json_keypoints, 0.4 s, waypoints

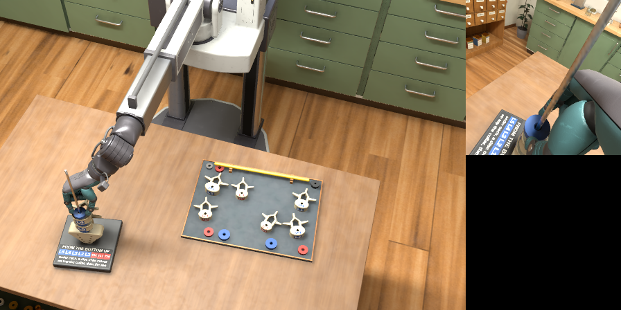R 852 -62 178, 33 6 -94, 19 -98 0, 13, tips 16 23 122, 16 69 123, 7 33 75, -8 30 69, -17 31 61. Base. Camera 1570 564 1615, -58 -15 -80, -29 96 3
{"arm": {"points": [812.6, -69.1, 291.1, 848.8, -45.7, 178.0, 855.1, -77.6, 178.0], "thumb": [15.7, 23.3, 122.0], "index": [15.5, 68.7, 122.7], "middle": [6.8, 33.1, 75.5], "ring": [-7.8, 29.5, 68.8], "little": [-16.7, 30.9, 60.9]}, "base": [0.0, 0.0, 0.000]}

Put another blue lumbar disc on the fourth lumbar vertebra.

{"arm": {"points": [812.3, -69.4, 286.0, 849.7, -52.1, 172.9, 853.5, -71.8, 172.9], "thumb": [16.4, 29.9, 120.8], "index": [16.2, 63.5, 121.8], "middle": [6.8, 32.9, 76.0], "ring": [-8.0, 29.5, 67.3], "little": [-15.9, 31.1, 61.9]}, "base": [0.2, 0.0, 0.000]}
